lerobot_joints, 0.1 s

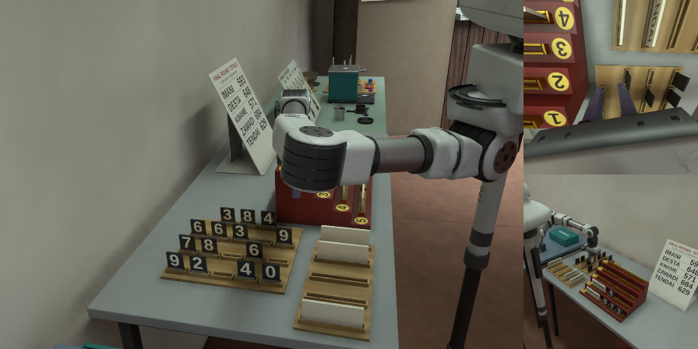R joints -30 98 89 125 82 86 84, 573 -215 149, 0 0 -100, -2 100 0, 26. Torso joints 636. Base. Camera 627 780 664, 3 -90 -43, -100 -1 -4
{"j1.pos": -29.9, "j2.pos": 98.4, "j3.pos": 88.5, "j4.pos": 124.5, "j5.pos": 82.4, "j6.pos": 86.3, "j7.pos": 84.2, "grip.pos": 24, "t1.pos": 636.4, "forward.pos": 0.0, "left.pos": 0.0, "turn_left.pos": 0.0}

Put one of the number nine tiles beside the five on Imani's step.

{"j1.pos": -34.2, "j2.pos": 96.5, "j3.pos": 90.9, "j4.pos": 124.1, "j5.pos": 85.4, "j6.pos": 85.8, "j7.pos": 99.1, "grip.pos": 24, "t1.pos": 636.4, "forward.pos": -0.2, "left.pos": 0.1, "turn_left.pos": 0.0}
